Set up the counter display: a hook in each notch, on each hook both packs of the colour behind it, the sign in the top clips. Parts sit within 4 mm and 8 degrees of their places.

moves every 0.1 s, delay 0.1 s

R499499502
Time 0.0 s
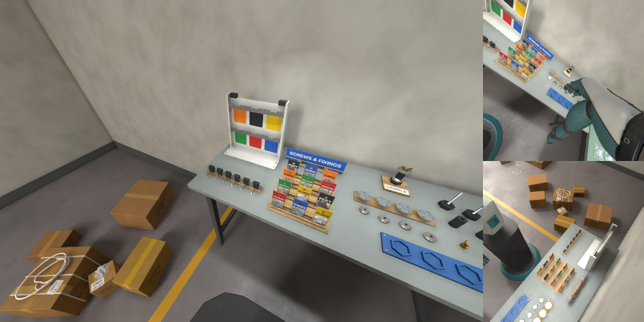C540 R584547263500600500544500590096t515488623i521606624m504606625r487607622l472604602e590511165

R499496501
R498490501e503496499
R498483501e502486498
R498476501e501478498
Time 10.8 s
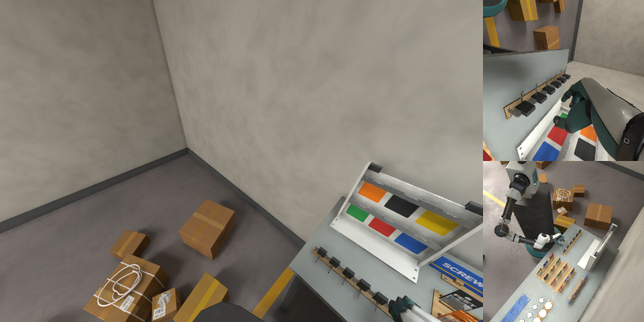C537 R618659283546563563414514549021t515521624i516571625m506544574r490540567l479539560e599597174

R503515493499521512500
R503512494499517510500
R502508496499512507500
R502505499500507505500
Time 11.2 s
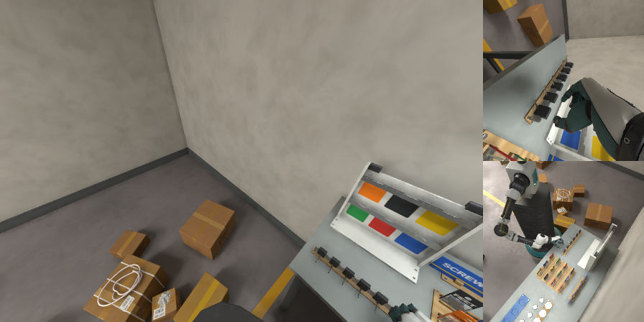C537 R620665279550572548429502571021t515521624i516571625m506544574r490540567l479539560e595600172

R500502501500504502500
hold
R499499501500500500500
hold
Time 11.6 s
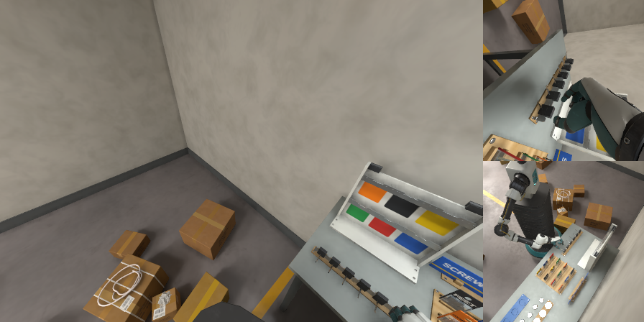C537 R621667279551573546433500574021t515521624i516571625m506544574r490540567l479539560e594601171

hold
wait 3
R499498503
R498497503
hold
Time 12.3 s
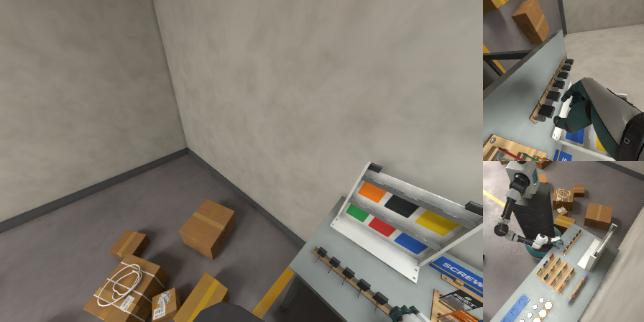C537 R621667279550573546433500574021t515521624i516571625m506544574r490540567l479539560e594601172

hold
R500500503
R504506506
R509513510
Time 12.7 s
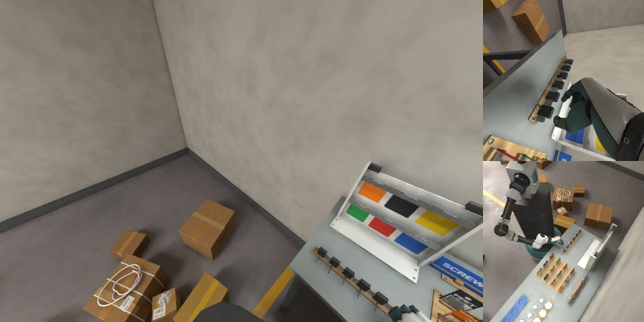C537 R621666279550573546433500574021t515521624i516571625m506544574r490540567l479539560e594601172

R513518514
R513519515
R510514512
R506509508t500506500i499495500
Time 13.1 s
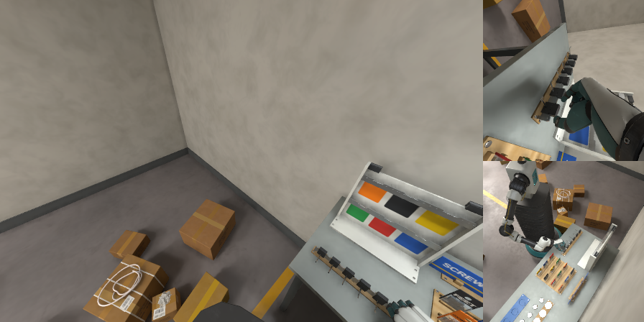C537 R625673284550573546433500574021t515521624i516571625m506544574r490540567l479539560e589612179

hold
R500499501i500495500
Rt501504499i501497499r500500499
Rt501509498i501492498m500500498r500500497l500500498
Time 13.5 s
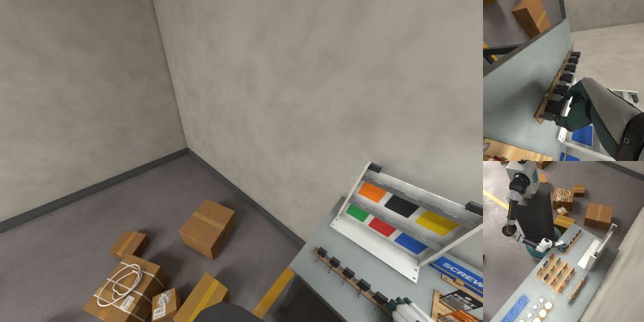C537 R627676286550573546433500574016t515525625i515568626m506544574r490540567l479539560e588615182

Rm500500497l501500497
Rt500506499i500494499m500500497r500500497
Rt501508498i501493498m500500497r500500497l501501497
Rm500500497r500500497
